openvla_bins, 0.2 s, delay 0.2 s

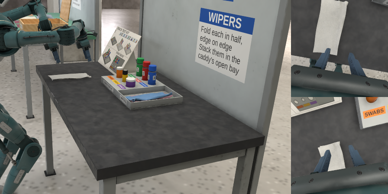R -353 -239 2060, 19 87 45, 42 34 -84, 50. L -523 -222 1986, 20 87 45, 42 34 -84, 50. Base. Camera 1500, 5 -94 -35

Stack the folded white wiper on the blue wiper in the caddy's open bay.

127 135 132 128 128 128 94 126 135 131 128 128 128 95 128 128 128
